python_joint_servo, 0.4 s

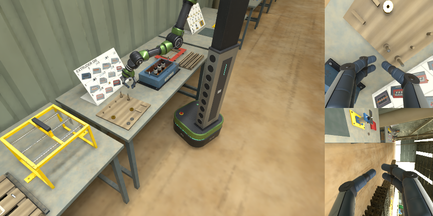R joints 67 -5 135 0 -100 1, 262 -661 1246, 35 -87 -34, 13 -32 94, 12, tips 0 -15 146, 12 14 147, -12 14 146. L joints 92 18 74 21 -58 146, 91 773 977, -1 -2 -100, 44 90 -2, 12, tips 0 15 145, 12 -14 147, -12 -14 147. Torso joints 833. Base. Camera -980 1297 1846, 58 -45 -68, -61 -79 1
right.servo_j([1.176, -0.089, 2.357, -0.006, -1.745, 0.009])
right.gripper.move(0.012)
right.move_thumb(0.000, -0.015, 0.146)
right.move_index(0.012, 0.014, 0.147)
right.move_middle(-0.012, 0.014, 0.146)
left.servo_j([1.609, 0.306, 1.295, 0.358, -1.011, 2.551])
left.gripper.move(0.012)
left.move_thumb(0.000, 0.015, 0.145)
left.move_index(0.012, -0.014, 0.147)
left.move_middle(-0.012, -0.014, 0.147)
torso.move(0.833)
base.move(0.000, 0.000, 0.000)

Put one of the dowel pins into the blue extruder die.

right.move_index(0.012, 0.014, 0.146)
left.servo_j([1.612, 0.422, 1.059, 0.336, -0.858, 2.604])
left.gripper.move(0.011)
left.move_thumb(0.000, 0.014, 0.145)
